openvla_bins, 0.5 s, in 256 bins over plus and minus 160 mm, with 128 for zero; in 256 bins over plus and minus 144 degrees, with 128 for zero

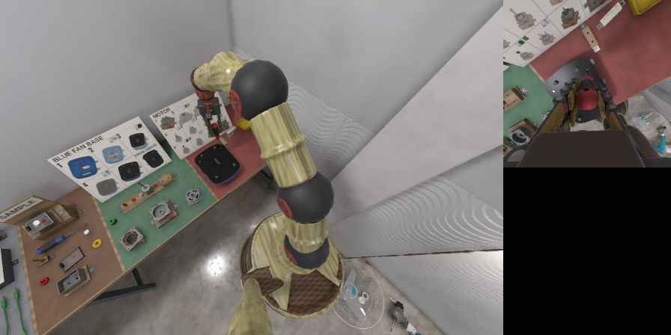R -187 -196 873, 0 49 87, 98 -16 9, 30. Camera 1704, 0 -50 -87

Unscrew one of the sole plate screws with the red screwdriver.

132 127 129 128 100 78 2
